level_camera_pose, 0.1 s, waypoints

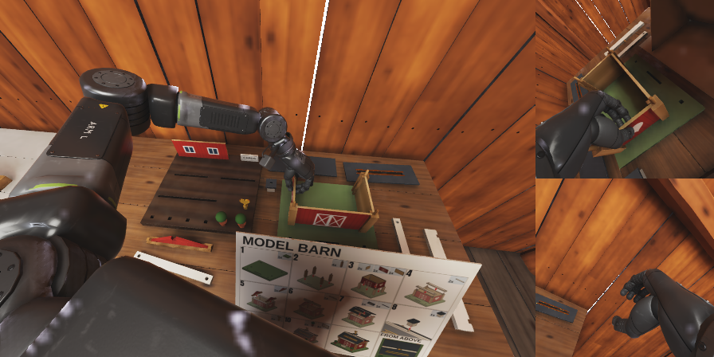R 498 134 166, 10 86 49, 18 -50 85, 40, tips 15 20 124, 21 74 125, 4 74 125, -12 75 122, -27 77 109. L 78 513 363, -12 99 -3, -97 -11 22, 4, tips 17 -38 124, 22 -58 123, 4 -56 121, -10 -40 66, -22 -39 60. Base. Head 22 51. Camera 1425, 0 79 62, 100 1 0
R624534291510586549518450585040t500500500i500500500m500500500r500500500l500500500 L520628341488599497403489522004t500500500i500500500m500500500r500500500l500500500 B500500500 E500500

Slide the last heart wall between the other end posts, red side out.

R625533291511587549519450585040i500499500 L520621341488599497403489522021t499510500i501491502m501490503 E500499
